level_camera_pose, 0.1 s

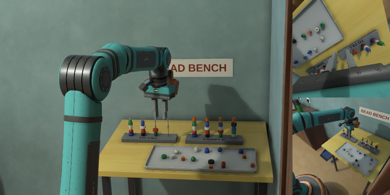R 21 624 1727, 0 100 0, -86 0 51, 28. Camera 757, -2 30 95, 100 5 0
R505656682500600500414500551028

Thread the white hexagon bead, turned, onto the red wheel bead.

R508656671500600500425500566028
